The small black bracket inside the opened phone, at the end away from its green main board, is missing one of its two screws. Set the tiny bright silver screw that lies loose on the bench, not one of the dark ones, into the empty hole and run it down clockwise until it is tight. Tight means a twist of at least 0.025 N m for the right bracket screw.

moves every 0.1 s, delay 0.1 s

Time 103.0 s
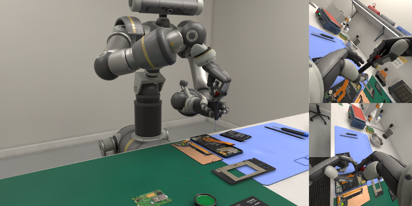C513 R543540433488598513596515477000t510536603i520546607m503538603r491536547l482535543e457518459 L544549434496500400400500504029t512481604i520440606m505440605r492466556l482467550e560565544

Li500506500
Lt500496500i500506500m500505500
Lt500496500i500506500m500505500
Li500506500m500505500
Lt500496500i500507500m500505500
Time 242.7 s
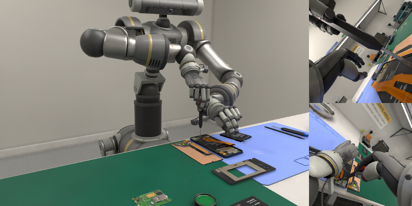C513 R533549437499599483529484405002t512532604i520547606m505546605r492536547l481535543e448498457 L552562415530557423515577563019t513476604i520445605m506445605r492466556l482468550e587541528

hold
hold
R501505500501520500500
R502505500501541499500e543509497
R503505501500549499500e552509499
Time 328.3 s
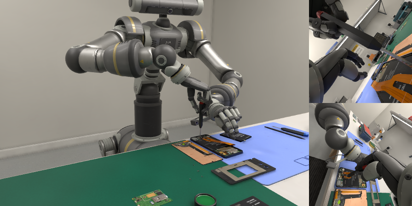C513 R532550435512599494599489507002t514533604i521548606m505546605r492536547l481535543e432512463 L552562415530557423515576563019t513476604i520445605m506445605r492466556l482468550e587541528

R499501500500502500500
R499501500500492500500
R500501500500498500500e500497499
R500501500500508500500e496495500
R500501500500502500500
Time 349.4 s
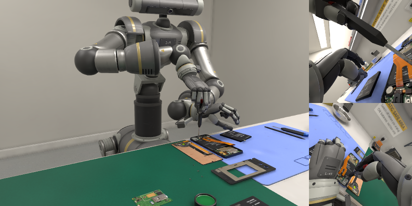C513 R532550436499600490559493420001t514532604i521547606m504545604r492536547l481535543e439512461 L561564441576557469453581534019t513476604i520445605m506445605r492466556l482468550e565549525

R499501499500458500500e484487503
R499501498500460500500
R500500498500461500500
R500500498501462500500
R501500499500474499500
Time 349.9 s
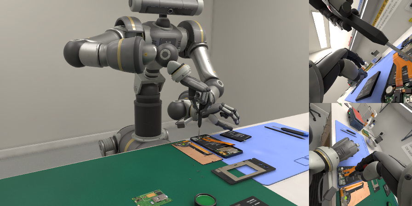C513 R532551436505600493598494484001t514532604i521547606m504545604r492536547l481535543e432507462 L561564441576557469453581534019t513476604i520445605m506445605r492466556l482468550e565549525

R500500500500489499500
hold
R500501501
Rt498510496m501497499
hold
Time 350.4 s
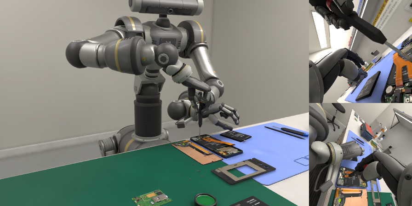C513 R532550435508600495599493507001t514532604i521547606m504545604r492536547l481535543e433507462 L561564441576557469453581534019t513476604i520445605m506445605r492466556l482468550e565549525

hold
R498501498503498498500
R497501496505495495500
R496502495506494494500e498505502
R496502495507494494500e500505501
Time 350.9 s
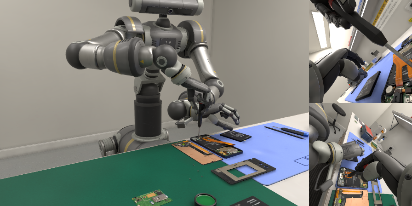C513 R532551435511599499599489510002t514532604i521547606m505546605r492536547l481535543e433509462 L561564441576557469453581534019t513476604i520445605m506445605r492466556l482468550e565549525

R496502495507494494500
R497503495506494494500
Rt500510497m499495498
R500501499502499499500
hold
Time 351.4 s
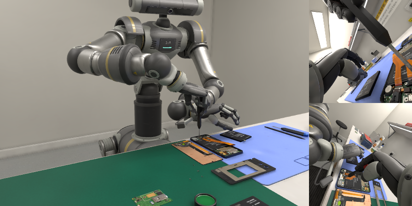C513 R530552433521597511596478518002t514532604i521547606m505546605r492536547l481535543e434512463 L561564441576557469453581534019t513476604i520445605m506445605r492466556l482468550e565549525

hold
R499500500
hold
hold
hold
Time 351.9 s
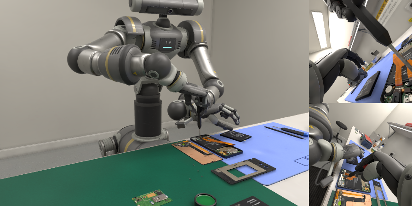C513 R530552433521597512596478518001t514532604i521547606m504545605r492536547l481535543e434512463 L561564441576557469453581534019t513476604i520445605m506445605r492466556l482468550e565549525

hold
R500499500
R500499499500502501500
R500499498500503501500
hold
R500500499500501500500
hold
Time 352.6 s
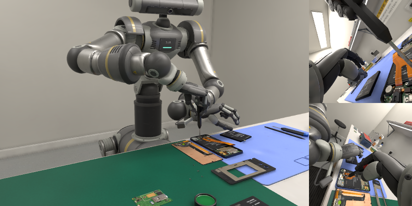C513 R530551432520597511596478515001t514532604i521547606m504545605r492536547l481535543e434512463 L561564441576557469453581534019t513476604i520445605m506445605r492466556l482468550e565549525

hold
hold
R501501500500498500500
R501501500500497499500
hold
R500500500
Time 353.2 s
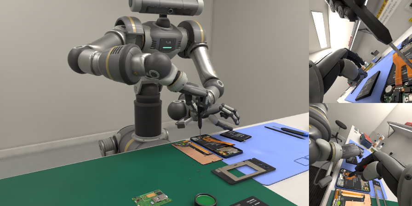C513 R530551432521597512596478517001t514532604i521547606m504545605r492536547l481535543e434512462 L561564441576557469453581534019t513476604i520445605m506445605r492466556l482468550e565549525

hold
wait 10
R499500500
hold
hold
hold
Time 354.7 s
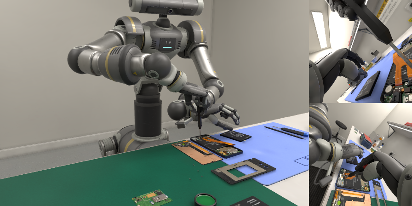C513 R530551432521597512596478517001t514532604i521547606m504545605r492536547l481535543e434512463 L561564441576557469453581534019t513476604i520445605m506445605r492466556l482468550e565549525

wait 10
R499500501
hold
hold
hold
Rm501495497
hold
hold
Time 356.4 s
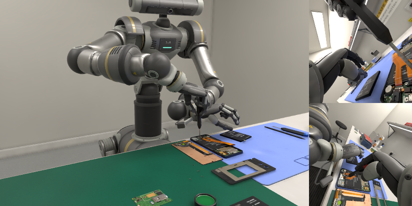C513 R530551432521597512596478517002t514532604i521547606m505545605r492536547l481535543e434512463 L561564441576557469453581534019t513476604i520445605m506445605r492466556l482468550e565549525

hold
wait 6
R501500498
R503500496
hold
R501499499
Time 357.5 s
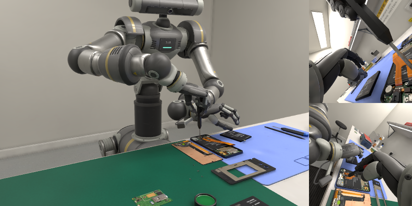C513 R531552432521597512596478517002t514532604i521547606m505545605r492536547l481535543e435513462 L561564441576557469453581534019t513476604i520445605m506445605r492466556l482468550e565549525

R499500500
hold
hold
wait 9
R499500501i498494498
hold
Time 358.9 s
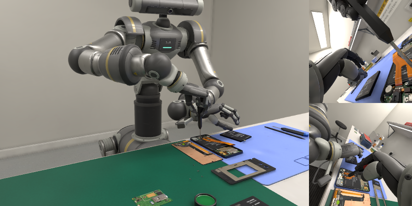C513 R531552431521597512596478517002t514532604i521547606m505545605r492536547l481535543e435513462 L561564441576557469453581534019t513476604i520445605m506445605r492466556l482468550e565549525

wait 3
Rt499509497i498494498
Rt498507497i498495498m499496497
Rm499496498
hold
Rt499507498
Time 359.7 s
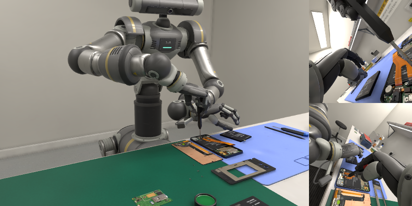C513 R530552432521597512596478517002t514532604i521548606m505545605r492536547l481535543e435513462 L561564441576557469453581534019t513476604i520445605m506445605r492466556l482468550e565549525

hold
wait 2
R500499501499500501500
R503498504495499503500
R505498508492498506500
R506498510490497507500
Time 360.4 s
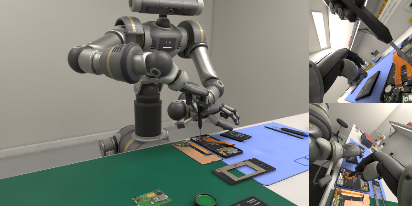C513 R531551433518598507596481519002t513532604i521548606m504545605r492536547l481535543e435512462 L561564441576557469453581534019t513476604i520445605m506445605r492466556l482468550e565549525

R506500510491497506500
R504500506494498504500
hold
hold
hold
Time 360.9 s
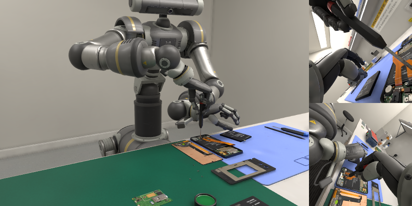C513 R533551436510599497597491524002t513532604i521548606m504545605r492536547l481535543e436509461 L561564441576557469453581534019t513476604i520445605m506445605r492466556l482468550e565549525

hold
hold
R500500501
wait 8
R500500499
R500501499
R500502500
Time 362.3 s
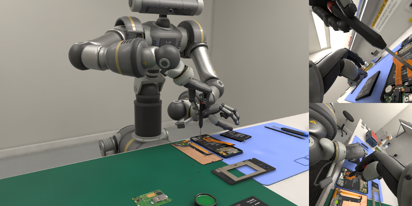C513 R533551435510599497597491524002t513532604i521548606m504545605r492536547l481535543e436509461 L561564441576557469453581534019t513476604i520445605m506445605r492466556l482468550e565549525

hold
hold
R500502500t500509497i499494498
Rt500510496m500495497
Rt500511496
hold
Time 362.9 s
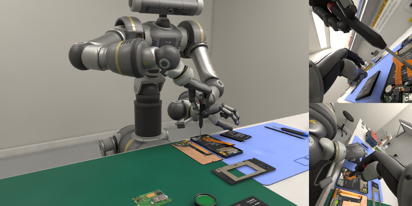C513 R533551436510599497597491524001t514533604i521547606m504545604r492536547l481535543e436509461 L561564441576557469453581534019t513476604i520445605m506445605r492466556l482468550e565549525

hold
R504501498503500505500
R507501496505501509500e520493493
R506502496504507506500e511493495
R501502498501513502500e497495500
R498501499500515500500
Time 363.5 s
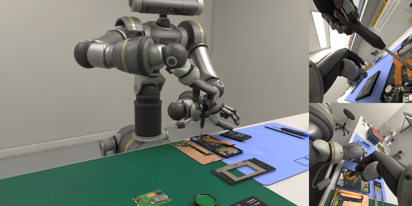C513 R534551435502600501598497522001t514533604i521547606m504545604r492536547l481535543e441507459 L561564441576557469453581534019t513476604i520445605m506445605r492466556l482468550e565549525

R499501499500515500500
R500502500500516500500
R499501500500515500500
R499501500500509500500
hold
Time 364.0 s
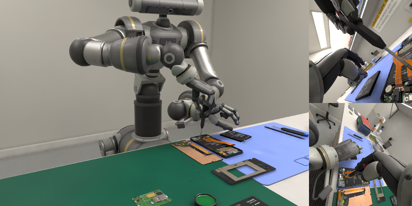C513 R534551434502600501600498492001t514533604i521547606m504546604r492536547l481535543e437506460 L561564441576557469453581534019t513476604i520445605m506445605r492466556l482468550e565549525

hold
Ri498493498
hold
hold
R493502499502501493500
R488502497503500488500
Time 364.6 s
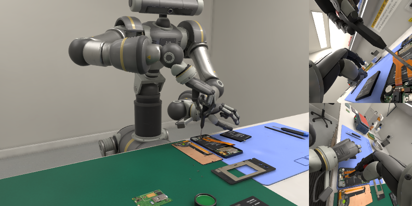C513 R534551434504600501599497489001t514533604i521547606m504546604r492536547l481535543e436505460 L561564441576557469453581534019t513476604i520445605m506445605r492466556l482468550e565549525

R490502496502493491500
R498502498501485497500
R502502499500481500500
R501502498500481500500
R501502499500481500500e516502495
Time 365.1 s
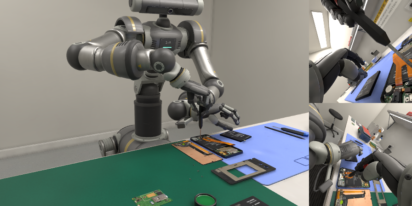C513 R532551433513599506599487509001t514533604i521547606m504545604r492536547l481535543e434509462 L561564441576557469453581534019t513476604i520445605m506445605r492466556l482468550e565549525

R502502499500482500500
R502502500500488500500
hold
R499502500
hold
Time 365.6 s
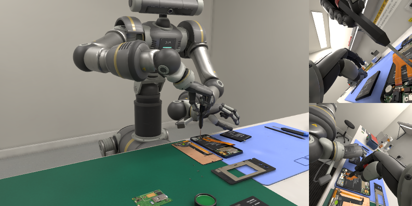C513 R532551433512599509595486529001t514533604i521547606m504545604r492536547l481535543e440510460 L561564441576557469453581534019t513476604i520445605m506445605r492466556l482468550e565549525

hold
R499502499501502500500
R498502499502504499500t501510496i497492497m501495498
R498502499503505498500
R498502499503506498500
R498502499502506498500
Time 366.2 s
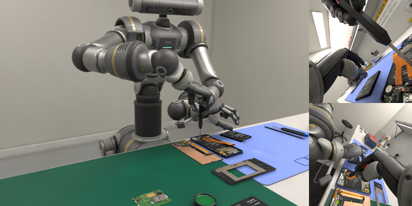C513 R532552433513598511596484523001t514532604i521548606m505545604r492536547l481535543e438511461 L561564441576557469453581534019t513476604i520445605m506445605r492466556l482468550e565549525

R498502499502505498500
Rt498510497i498492497m499497499
hold
R500502500
hold
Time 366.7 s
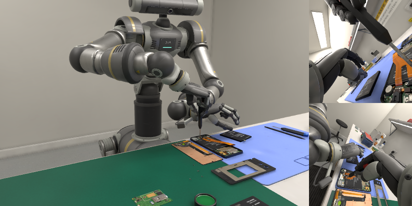C513 R531552432517598513597481516001t515532604i521547606m505545604r492536547l481535543e436511462 L561564441576557469453581534019t513476604i520445605m506445605r492466556l482468550e565549525

hold
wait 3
R500502501
R500502501500500500500
hold
hold
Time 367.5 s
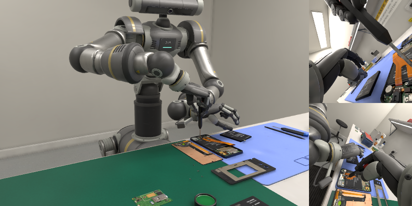C513 R531552432517598513597481516001t514533604i521547606m504545605r492536547l481535543e436511462 L561564441576557469453581534019t513476604i520445605m506445605r492466556l482468550e565549525

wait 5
R501502500
hold
R501502501
hold
hold
R501502500
hold
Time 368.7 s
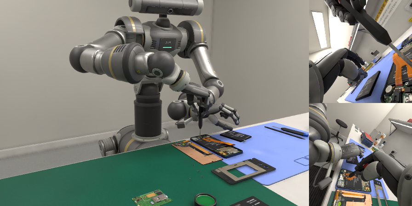C513 R531552433517598513597481516001t514533604i521547606m504545605r492536547l481535543e436511462 L561564441576557469453581534019t513476604i520445605m506445605r492466556l482468550e565549525

hold
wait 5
Rt500510496i497492497m501496498
hold
hold
R501502501
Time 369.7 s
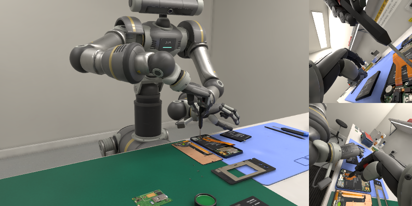C513 R532552432517598513597481516001t514533604i521548606m505545605r492536547l481535543e436511462 L561564441576557469453581534019t513476604i520445605m506445605r492466556l482468550e565549525

hold
hold
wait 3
R499503500
R499504500
R500504501499500501500
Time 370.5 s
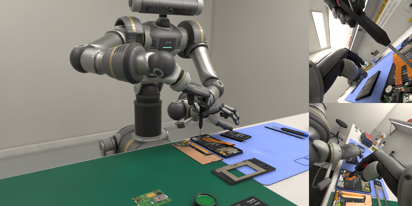C513 R532552433517598513597481516001t515533604i521548606m505545604r492536547l481535543e437511462 L561564441576557469453581534019t513476604i520445605m506445605r492466556l482468550e565549525

R502503502498500503500
R503503502498500503500
R503503502498499503500
R502503503498499503500t498510497
R502503503497499504500
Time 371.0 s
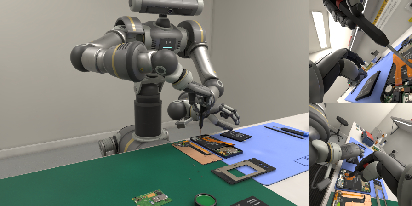C513 R533552433514599510597485517001t515533604i521548606m505545604r492536547l481535543e437510461 L561564441576557469453581534019t513476604i520445605m506445605r492466556l482468550e565549525

R503503503497500504500
R503503502498500503500
R501504501499504502500
R500504501500509501500
R499503501500511500500
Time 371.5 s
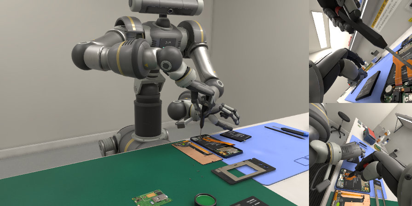C513 R534552434508599505598491515001t515533604i521548606m505545604r492536547l481535543e438509460 L561564441576557469453581534019t513476604i520445605m506445605r492466556l482468550e565549525

R499504500500511500500e492495501
R499504500500511500500
R499503500500511500500
R498503500501511500500
R498504500501511500500
